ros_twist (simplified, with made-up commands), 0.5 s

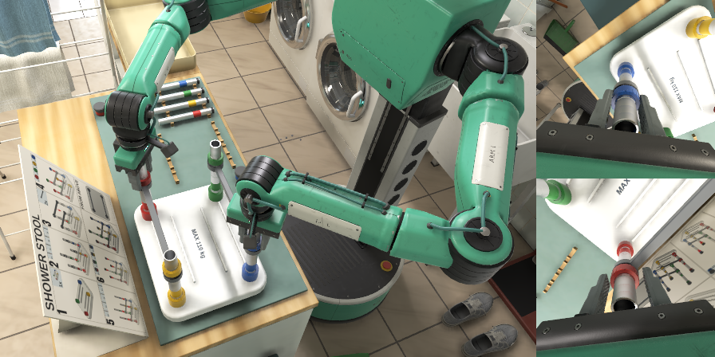R 722 -90 1039, 0 0 -100, 76 65 0, 48. L 593 189 1039, 0 0 -100, 60 -80 0, 37. Base. Camera 921 592 1906, -40 -48 -78, -82 56 8

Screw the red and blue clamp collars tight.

right_twist: {linear: {x: 0.000, y: 0.000, z: -0.001}, angular: {x: 0.00, y: -0.01, z: 2.06}}
right_gripper: {position: 0.048}
left_twist: {linear: {x: 0.001, y: 0.000, z: -0.001}, angular: {x: 0.00, y: 0.00, z: -2.05}}
left_gripper: {position: 0.031}
cmd_vel: {linear: {x: 0.000, y: 0.000}, angular: {z: 0.000}}
